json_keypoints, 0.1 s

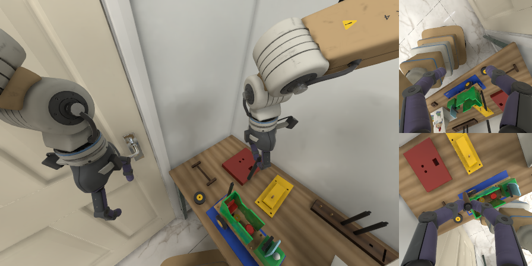R 334 -222 1079, 1 -23 -97, -100 0 -1, 6, tips 0 -8 145, 0 14 146. L 269 152 1096, 0 -1 -100, 100 -8 0, 65, tips 0 42 146, 0 -40 147. Base. Head -7 41. Camera 102 -11 1412, 75 -9 -66, -12 -99 0
{"right": {"points": [331.9, -194.4, 1195.6, 346.5, -221.7, 1078.9, 320.9, -221.8, 1078.6], "thumb": [0.0, -8.3, 144.7], "index": [0.0, 13.9, 145.6]}, "left": {"points": [268.5, 152.4, 1215.8, 311.6, 148.0, 1096.0, 226.5, 155.1, 1095.6], "thumb": [0.0, 41.6, 146.2], "index": [0.0, -40.4, 146.8]}, "base": [0.0, 0.0, 0.000], "head": [-0.125, 0.715]}

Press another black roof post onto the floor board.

{"right": {"points": [318.1, -138.1, 1204.5, 328.9, -165.2, 1087.6, 308.9, -165.2, 1087.5], "thumb": [0.0, 20.2, 126.1], "index": [0.0, -31.0, 112.7]}, "left": {"points": [268.8, 152.4, 1215.9, 312.0, 148.0, 1096.1, 226.6, 155.1, 1095.7], "thumb": [0.0, 41.7, 146.2], "index": [0.0, -40.7, 146.8]}, "base": [0.1, 0.1, 0.000], "head": [-0.127, 0.716]}
